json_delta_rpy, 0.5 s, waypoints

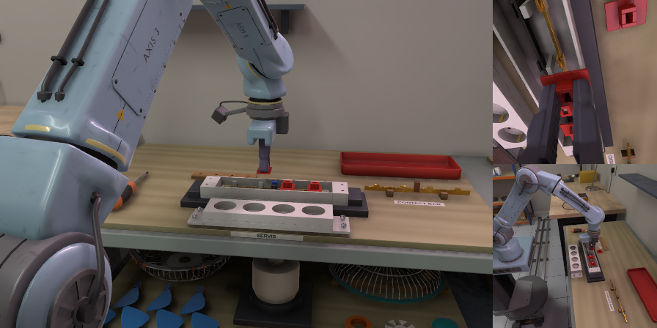R 602 -134 86, 0 0 -100, 100 -1 0, 11. Base. Camera -241 -236 367, 94 15 -32, 16 -99 -1

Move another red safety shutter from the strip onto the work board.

{"arm": {"position": {"x": 59.5, "y": -19.2, "z": -53.5}, "rotation": {"roll": 0.0, "pitch": 0.0, "yaw": 0.5}, "grip": 0.00}, "base": {"forward": -0.1, "left": 0.0, "turn_left": 0.0}}
